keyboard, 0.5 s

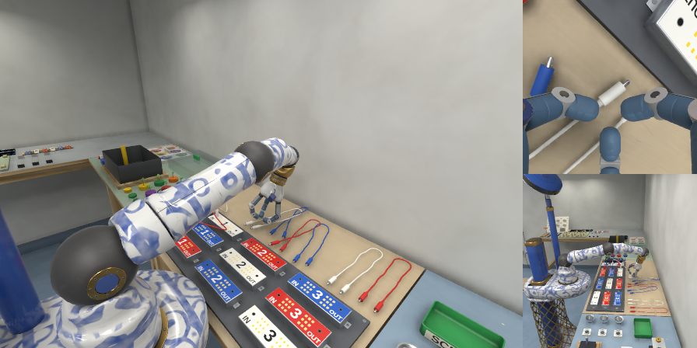R 3 498 795, -38 91 -16, -76 -21 61, 21, tips 0 -19 133, 16 9 133, -16 10 133. Base. Camera 538, 1 37 93, 100 -1 0

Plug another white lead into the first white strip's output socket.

> a11 f7 s5 k2 j4 x1
